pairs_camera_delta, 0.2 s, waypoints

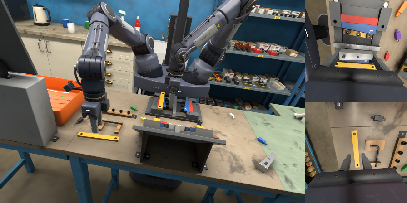R -202 89 633, -10 85 52, 7 -52 85, 33. L 93 -16 847, -10 84 53, -13 51 -85, 100. Base. Camera 487, 10 -85 -52

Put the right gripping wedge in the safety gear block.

R: position x=+0 y=+0 z=+0 | L: position x=-1 y=+3 z=+2 grip=-10 | base forward=+0 left=+0 turn_left=+0.0
